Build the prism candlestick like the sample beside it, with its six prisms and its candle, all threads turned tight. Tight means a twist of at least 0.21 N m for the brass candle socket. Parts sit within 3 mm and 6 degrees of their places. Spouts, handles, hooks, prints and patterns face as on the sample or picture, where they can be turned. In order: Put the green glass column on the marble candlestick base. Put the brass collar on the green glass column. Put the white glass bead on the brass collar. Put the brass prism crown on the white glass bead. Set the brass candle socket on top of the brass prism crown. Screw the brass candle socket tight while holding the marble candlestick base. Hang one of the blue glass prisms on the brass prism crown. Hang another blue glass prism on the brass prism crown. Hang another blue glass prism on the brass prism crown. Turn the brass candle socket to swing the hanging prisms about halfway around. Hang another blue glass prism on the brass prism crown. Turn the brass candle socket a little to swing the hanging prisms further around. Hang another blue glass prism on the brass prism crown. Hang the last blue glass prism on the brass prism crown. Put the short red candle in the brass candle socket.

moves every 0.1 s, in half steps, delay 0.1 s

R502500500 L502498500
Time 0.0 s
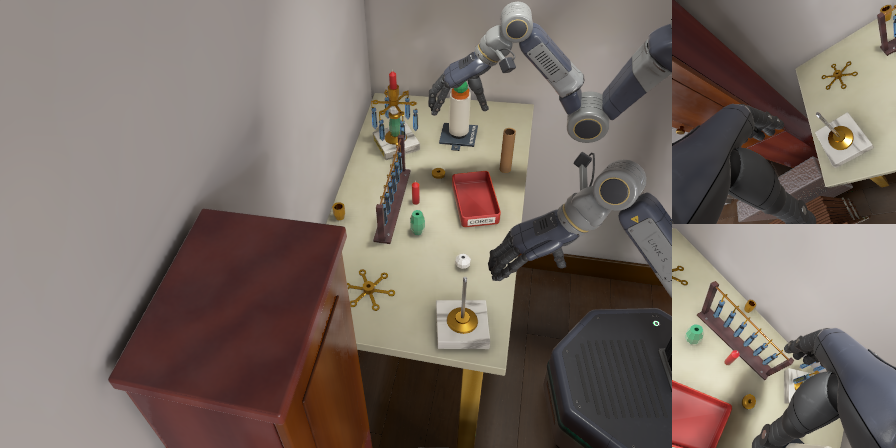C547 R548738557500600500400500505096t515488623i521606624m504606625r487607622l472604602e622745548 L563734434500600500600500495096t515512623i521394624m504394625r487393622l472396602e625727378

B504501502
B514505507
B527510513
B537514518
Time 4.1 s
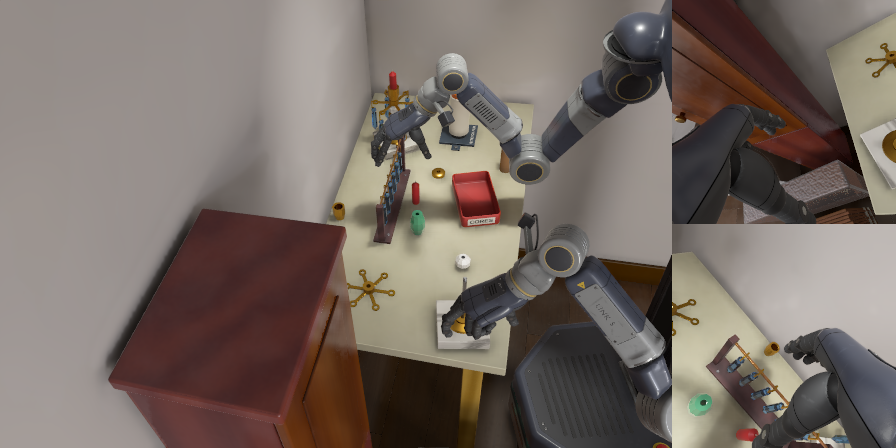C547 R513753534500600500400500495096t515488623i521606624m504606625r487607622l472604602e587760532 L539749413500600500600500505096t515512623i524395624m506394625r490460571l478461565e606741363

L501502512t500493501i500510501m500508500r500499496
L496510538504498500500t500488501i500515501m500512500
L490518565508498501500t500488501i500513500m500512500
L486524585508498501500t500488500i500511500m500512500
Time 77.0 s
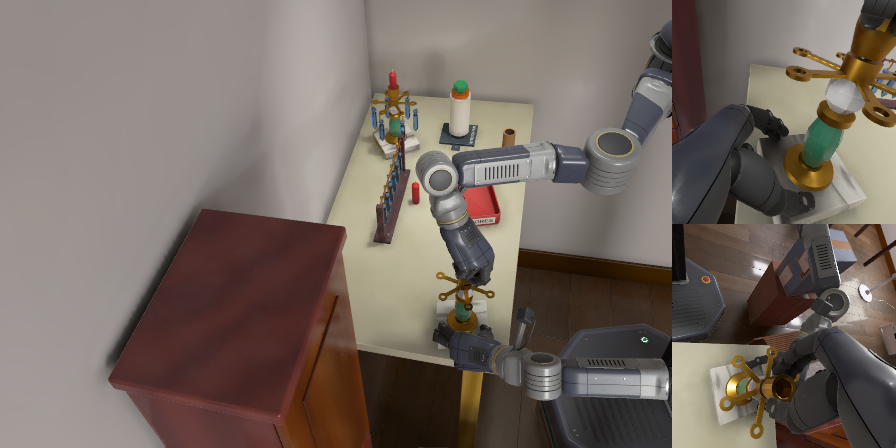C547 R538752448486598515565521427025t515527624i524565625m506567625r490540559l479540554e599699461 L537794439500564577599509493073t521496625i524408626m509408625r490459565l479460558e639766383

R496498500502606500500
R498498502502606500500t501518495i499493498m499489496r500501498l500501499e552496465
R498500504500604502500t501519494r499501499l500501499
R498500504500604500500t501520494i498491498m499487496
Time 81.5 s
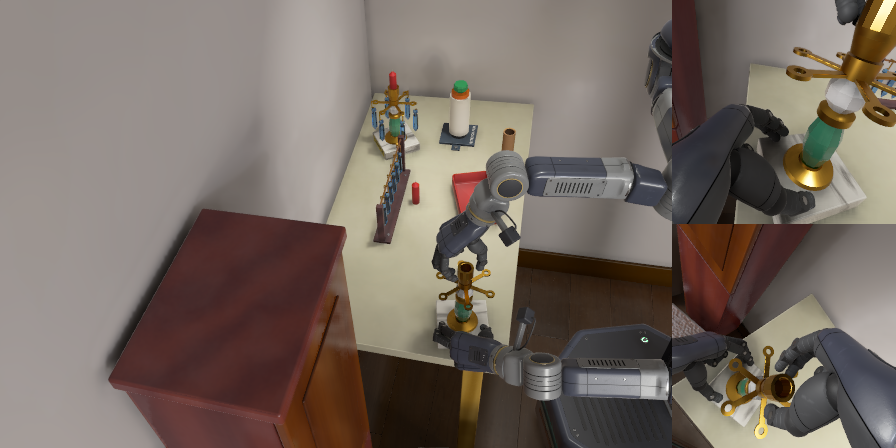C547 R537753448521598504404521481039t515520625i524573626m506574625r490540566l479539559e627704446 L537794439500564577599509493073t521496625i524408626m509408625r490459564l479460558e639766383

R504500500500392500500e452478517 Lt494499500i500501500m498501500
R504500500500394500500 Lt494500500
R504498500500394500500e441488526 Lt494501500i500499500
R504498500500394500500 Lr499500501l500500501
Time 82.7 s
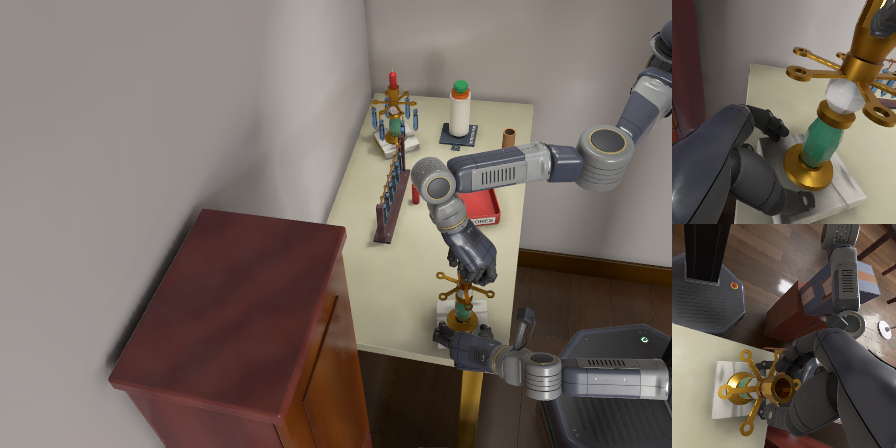C547 R538752448481598510586521454039t515520625i524573626m506574625r490540566l479539559e596699464 L537794439500564577599509493072t521496625i524409626m509408625r490460564l478460557e639766383

R502500504500444500500
R502500504500472500500 Lt494500500
Lt494501500
Lr500500501
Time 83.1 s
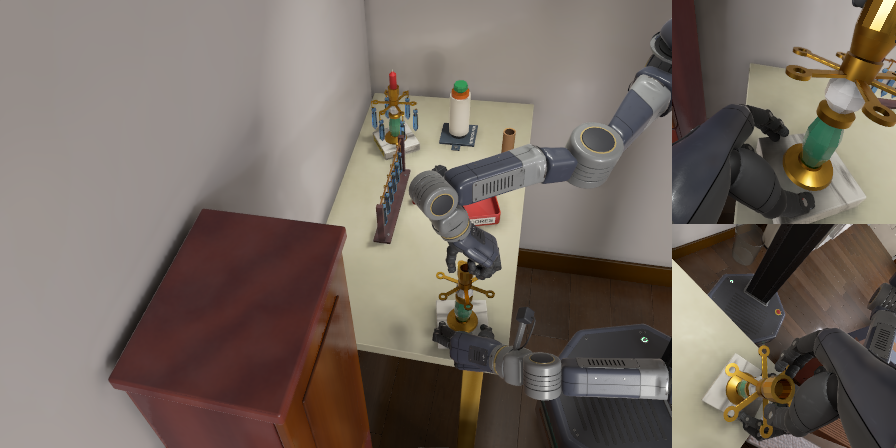C547 R538753448479598501598521496039t515520625i524573626m506574625r490540566l479539559e593700467 L537794440500564577599509493073t521496624i524409626m509408625r490460563l479460557e639766383

hold
Lm498500501
Ll500500501
R502498500 Li500499500
Lt494502500r500500501
hold
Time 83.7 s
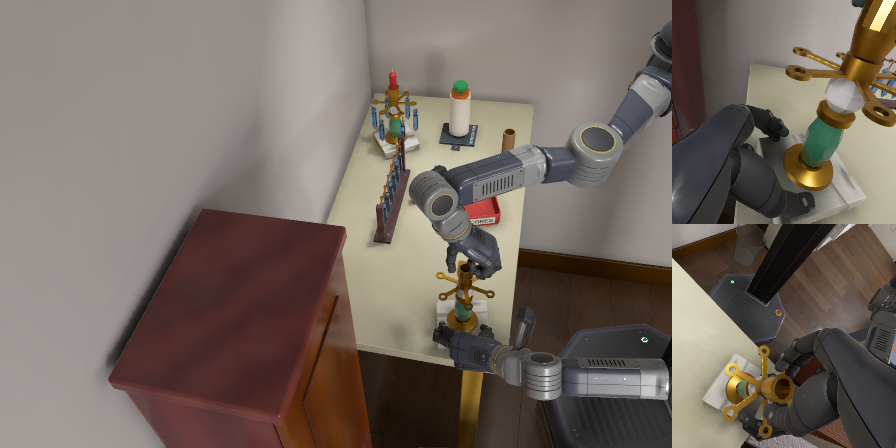C547 R538752448479598501598521496039t515520625i524573626m506574625r490540566l479539559e593700467 L537794440500564577599509493073t521496625i524409626m509408625r490460564l479460558e639766384

hold
Rt500501500i500499500m500499500
Rt500505500i500495500m500495500
Rt500505500
Rt500505500i500494500m500495500
Rt500505500i500495500m500495500
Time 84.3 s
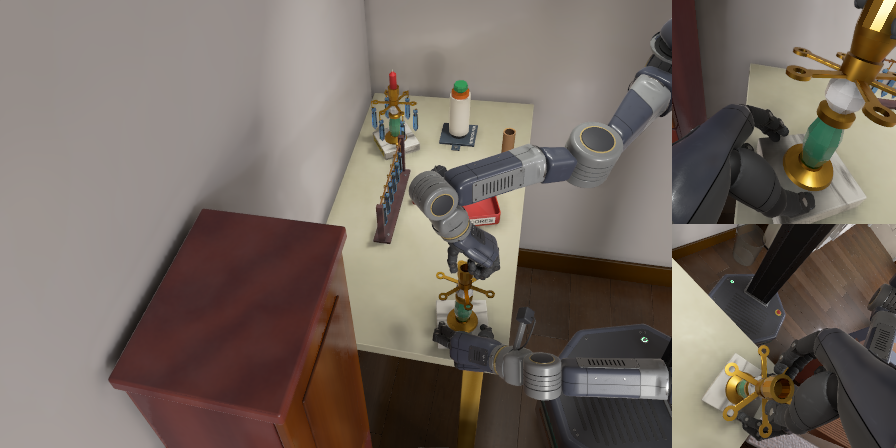C547 R538752448479598501598521496030t515524625i524569626m506569625r490540566l479539559e593700467 L537794439500564577599509493073t521496625i524408626m509408625r490460565l479460558e639766383

Rt500504499i500498499m500498499
Rt501519494i499491497m500492497r500500497l500500498
Rt503532488i498485495m500487494l501500497
Rt503532487i498485495m499486494r500500497
R502498502500514500500t503532488i497484495m499485494r500500497l501501497
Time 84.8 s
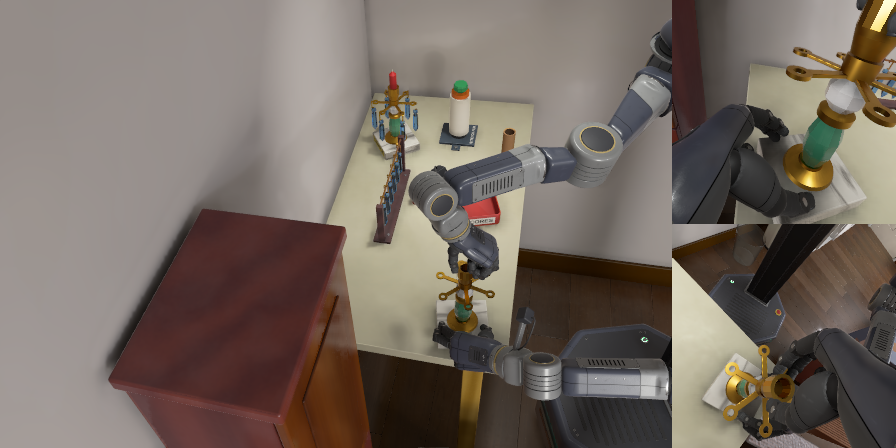C547 R538753448479598501598521496025t515527624i524566625m506567625r490540564l479539558e593700467 L537794439500564577599509493073t521496625i524408626m509408625r490460565l479460558e639766383

R502498500500538500500t503531488r500500497e504492496
R502498498498566502500t503529489i498486496r500500497l500500498
R500498498500590502500t503527490i499487496m500487495r500500497l500500498
R500498496500602500500t503524492i499488497m500488496l500500498e531492471
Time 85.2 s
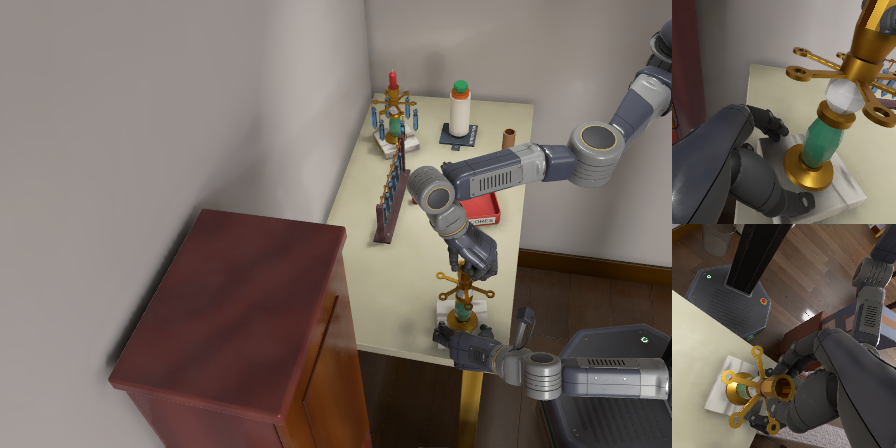C547 R538752448480598507593521468024t515527624i523566625m505567625r490540561l479540555e595699465 L537794440500564577599509493073t521496625i524408626m509408625r490460565l479460558e639765384

R498498498500604500500t502522493i498490497m500489496r500501497l500501498
R498498498500604502500t502520494m500490497l500501498
R498500500500606502500t502518495i498491498m500491497e546498462
R498500500500606500500t502517495i499492498m500492497r500501499l500501499
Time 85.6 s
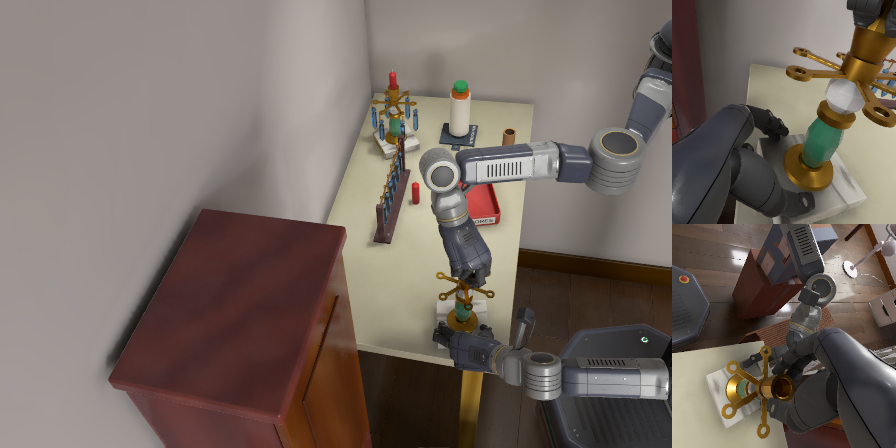C547 R538752448491598519542520412025t515527624i524566625m506567625r490541558l478541552e602698458 L537794439500564577599509493073t521496625i524408626m509408625r490460565l479460558e639766384

R498500502502604500500t502517495e554498465
R498500502502604500500r500501499
R498500504502606500500t502518495r500501499e555506471
R498500504502606500500t502519494i498491497
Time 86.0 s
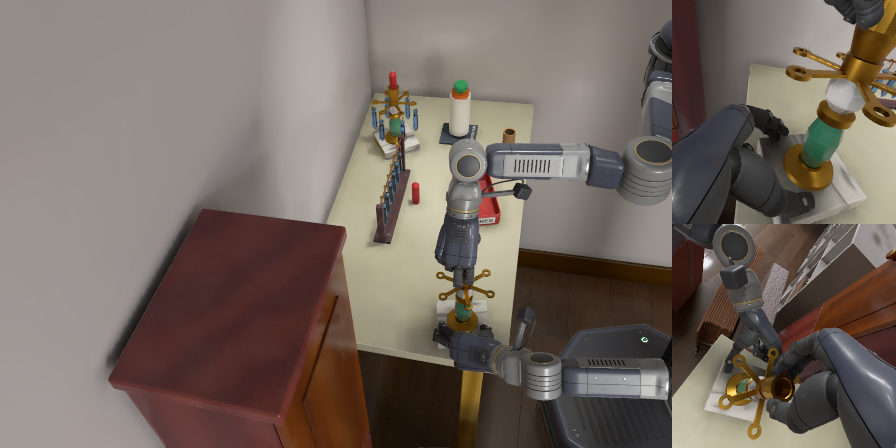C547 R538753448508598519464520409025t515526624i524566625m506567625r490542557l478541551e614698451 L537794439500564577599509493073t521496625i524408626m509408625r490460565l479460558e639765383

R498500504502604500500t503520494m500491496r499501499
R499500506502604500500e546522484
R499500506502604500500t503522493i499489497m500490496
R499498506502606500500t503524493m500488496
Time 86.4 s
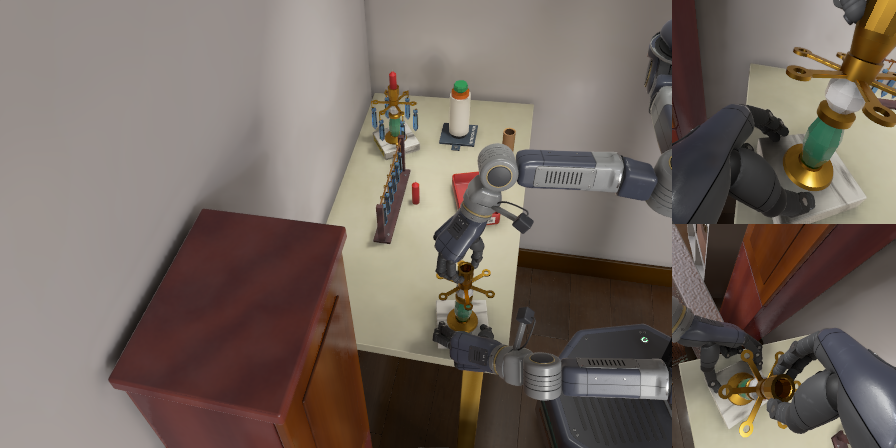C547 R537753448519598507409521463025t515527624i523566625m506567625r490543556l478542551e626702446 L537794439500564577599509493073t521496625i524408626m509408625r490460565l479460558e639766383

R501498506500606500500t503525492i498488497e510522499
R501500506500606500500t503524492i498488496
R501500506500606498500t503522492
R503500506500606498500t503521494i498489497m500489496e465498511
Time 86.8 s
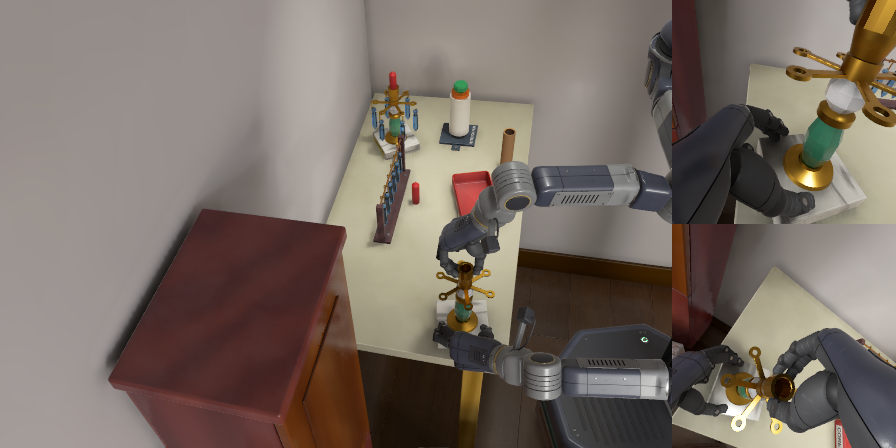C547 R537753448518598491411520540024t515527624i524566625m506567625r489543556l478542551e629707446 L537794439500564577599509493073t521496625i524408626m509408625r490460565l479460558e639766383

R504500504498606500500t502520494
R504500504498606500500t502520494i498490497m500490496
R504500502498606500500t502519494
R504500502498592500500i498490497m500491496e437470526
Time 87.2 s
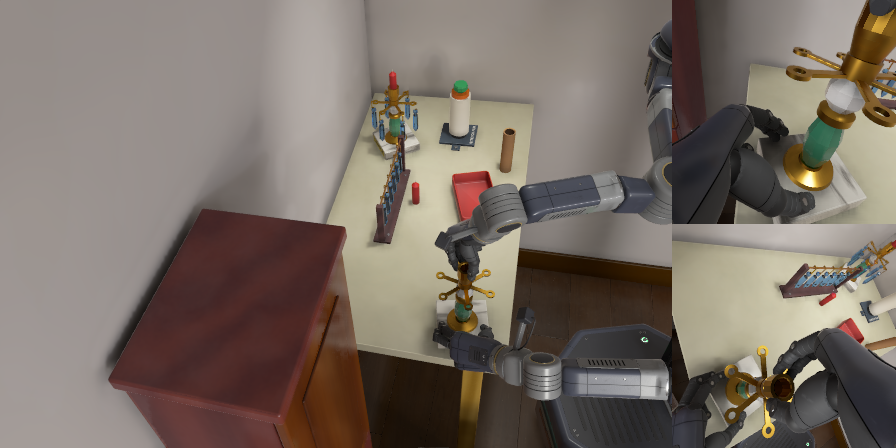C547 R537753448506598481468520593025t516527624i524566625m506567625r489543556l478542551e620707449 L537794439500564577599509493073t521496625i524408626m509408625r490460565l479460558e639766383

R504498502498570500500t502518495m500491497
R504498502498544500500t502520494
Rt502522493i498489497m499490496
hold
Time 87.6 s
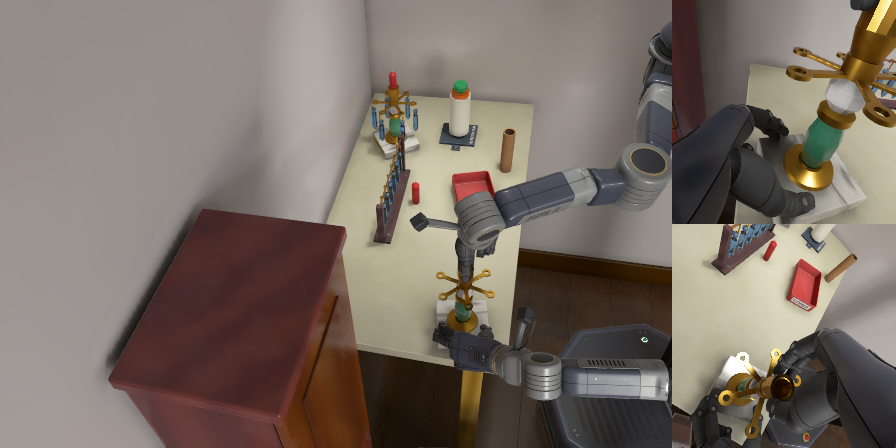C547 R538753448496598480518520596025t515527624i524566625m506567625r489543556l478542551e610702453 L537794440500564577599509493073t521496625i524408626m509408625r490460565l479460558e639766383

hold
Rt502515496i499492498m500493498
Rt500505499i500498499m500498499
Rt500499500i500501500m500501500
Rt500498500i500502500m500503500
Rt500497500i500503500m500504500
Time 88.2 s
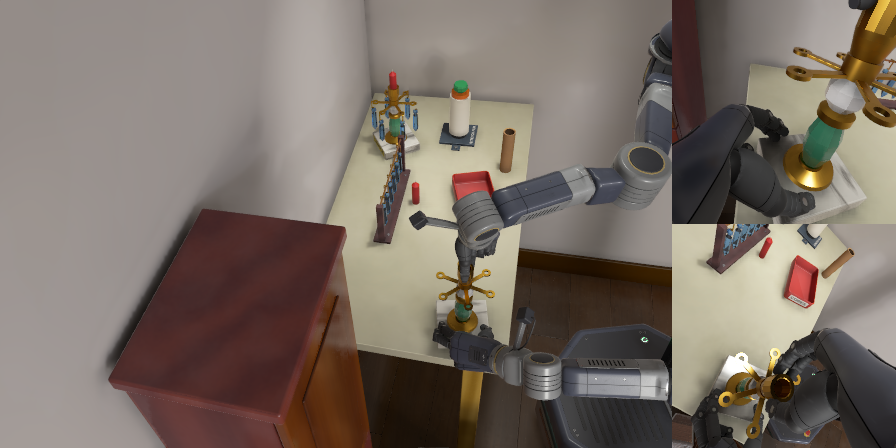C547 R538753448495598480522521595026t516526624i524567625m506567625r489543556l478542551e610702453 L537794440500564577599509493073t521496625i524408626m509408625r490460565l479460558e639766383

Rt500496500i500504500m500505500r500500501
Rt499496500i500505500r501497503l500499501
Ri500503500m501502500r500498506l501498505
Rr500499504l501499504
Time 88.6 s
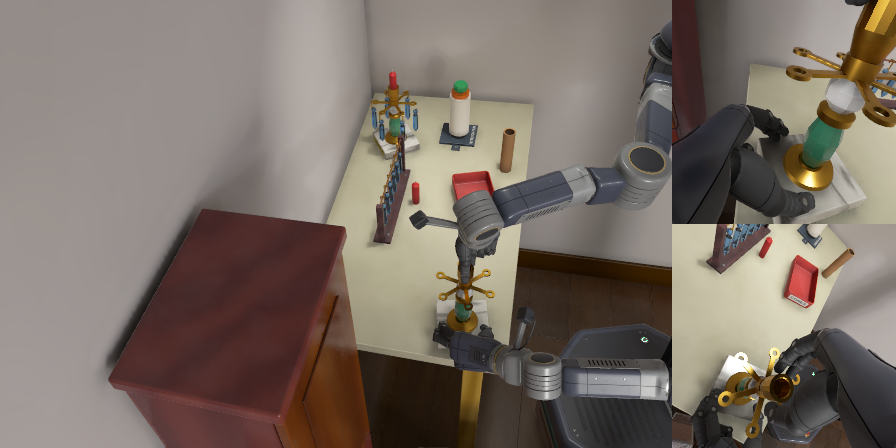C547 R538753448495598480522521595036t516521624i524572625m506573625r490542557l478541551e610702453 L537794439500564577599509493073t521496625i524408626m509408625r490460565l479460558e639766383

Rr500500503l500499503
R500500502500496500500r500501504l501498503
R500500502500474500500
R498500502500446500500r500500502l501499502
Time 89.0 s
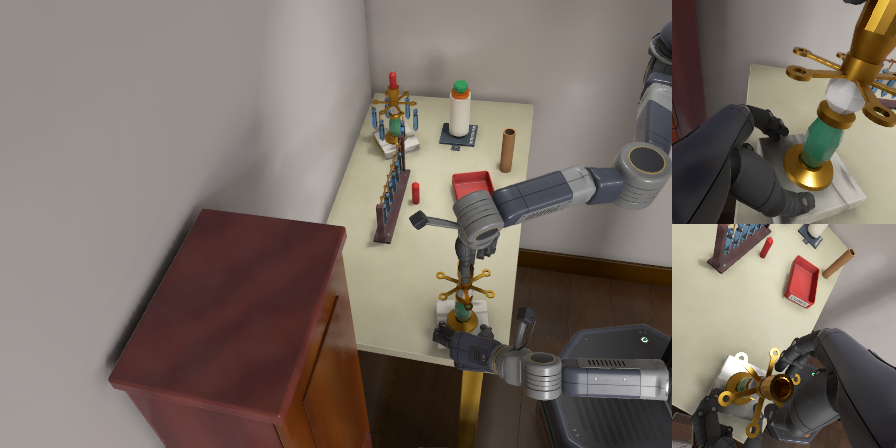C547 R538753448495598480521521595038t515520624i524573625m507573625r490540562l478539555e610702453 L537794439500564577599509493073t521496625i524408626m509408625r490460565l479460558e639766383

R498500502500420500500r500500502
R498500502500404500500l500501501e559520476
R498498500500396500500r500499501
R498500500500394500500l500501501e552506483
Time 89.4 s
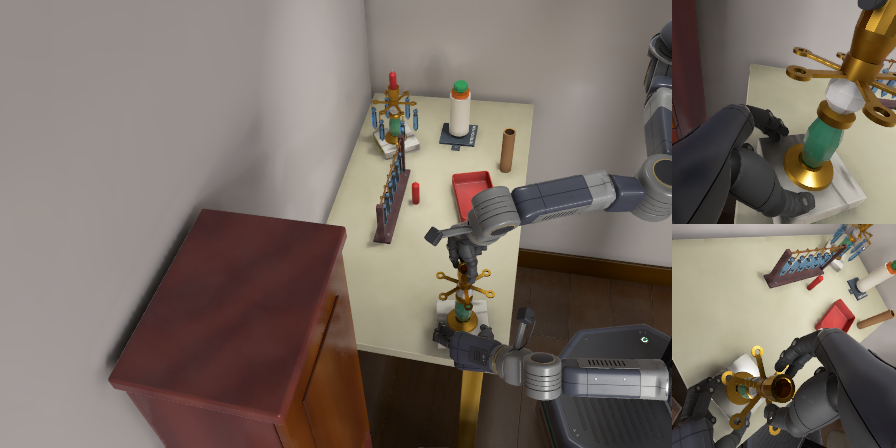C547 R537753448507598480466521592038t515520624i524573625m507573625r490541565l479538558e620706449 L537794439500564577599509493073t521496625i524408626m509408625r490460565l479460558e639766383

R500500500502394500500
R500498498502394502500
R500500498500394500500e511482495
R500500498500394500500
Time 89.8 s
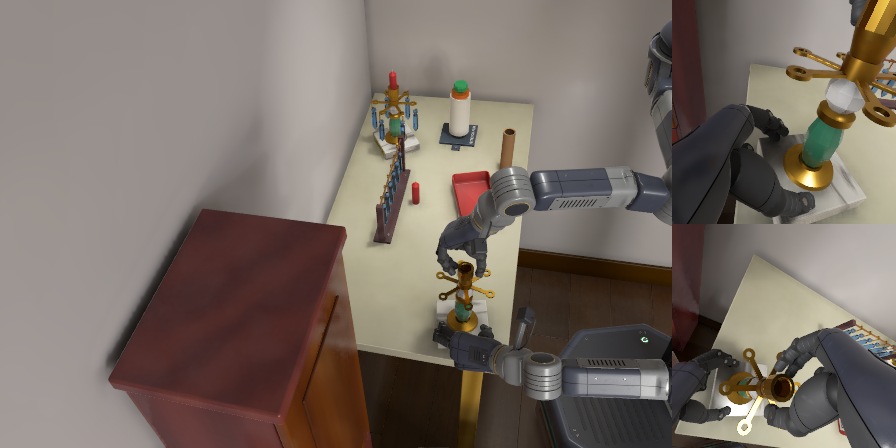C547 R537753448519598492410521538038t515520624i524573625m507573625r490540566l479539559e629707446 L537794439500564577599509493073t521496625i524408626m509408625r490460565l479460558e639766383

R500500500500394500500e484468502
R502500498500394500500
R502498498500394500500
R504500500500394502500e452478515
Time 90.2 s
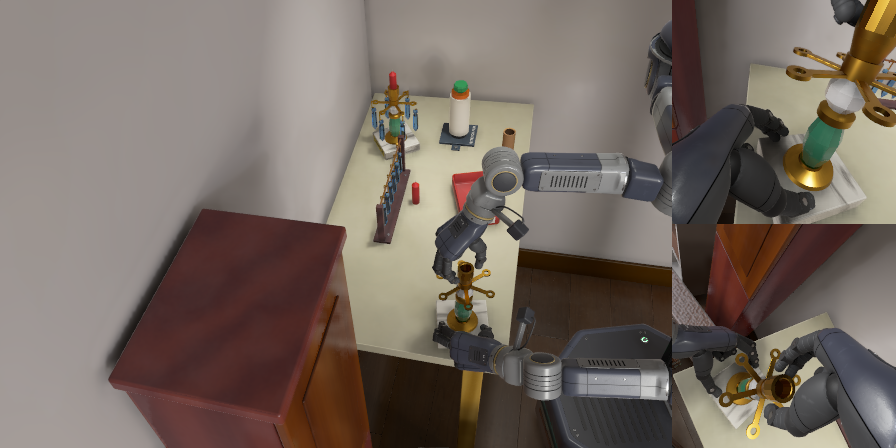C547 R537753448520598508410521461038t515520624i524573625m507573625r490540566l479539559e625701446 L537794439500564577599509493073t521496625i524408626m509408625r490460565l479460558e639766383

R504500500500394502500
R506500501500394500500e439490528
R506500503500394500500
R504498502500394500500e442496535
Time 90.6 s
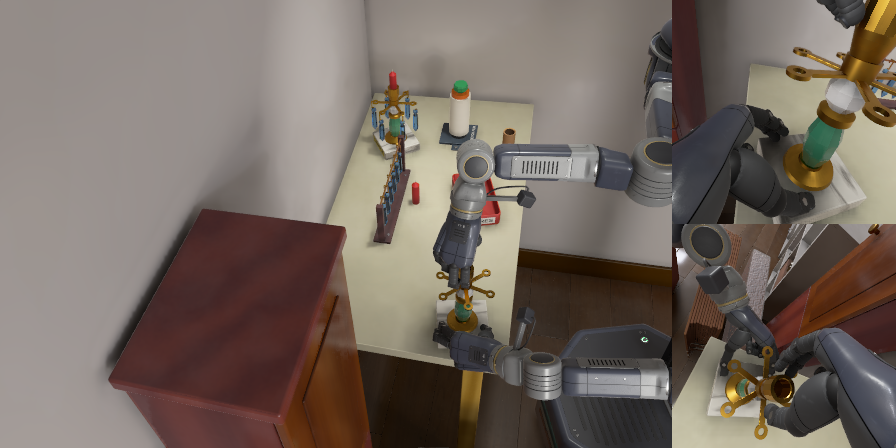C547 R538753447507598520467521408038t515520624i524573625m507573625r490540566l479539559e614697451 L537794439500564577599509493073t521496625i524408626m509408625r490460565l479460558e639766383

R504500502500394500500
R506500505500396500500
R505500507500396500500e450506535
R503500506500400500500
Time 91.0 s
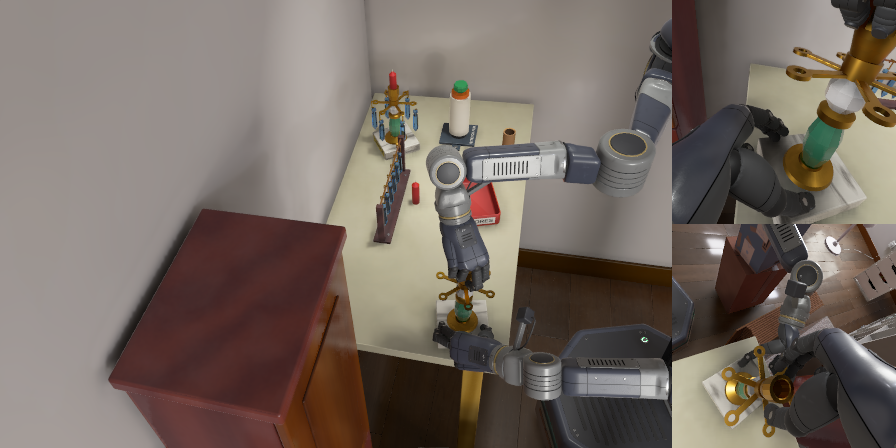C547 R538752448490598519544521413038t515520624i524573625m507573625r490540566l479539559e603698458 L537794439500564577599509493073t521496625i524408626m509408625r490460565l479460558e639765384

R502500504498420500500
R502502504500444498500
R502500502500472500500
hold
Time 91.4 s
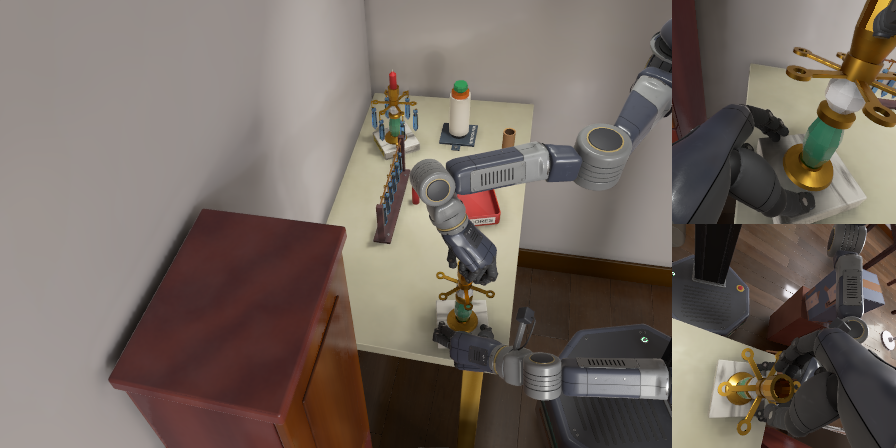C547 R538753448482598510587521455038t515520624i524573625m507573625r490540566l479539559e596699464 L537794439500564577599509493073t521496625i524408626m509408625r490460565l479460558e639766383

R502498502
hold
Rt500505500i500495500m500496500
Rt500509500i500492500m500492500
